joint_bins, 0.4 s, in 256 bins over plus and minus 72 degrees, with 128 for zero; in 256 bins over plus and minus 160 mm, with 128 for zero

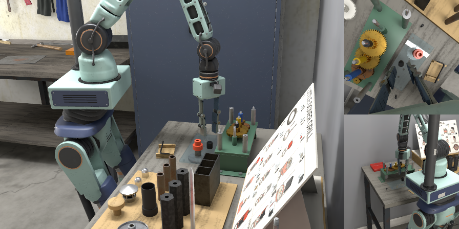R joints -6 36 -10 125 10 21 40, 416 -29 90, 0 -4 -100, -79 -61 3, 37. Torso joints 417. Base. Camera 490 -1288 672, -15 91 -38, 99 14 -5

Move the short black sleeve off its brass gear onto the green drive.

122 115 117 121 131 149 147 68 128 128 128 128
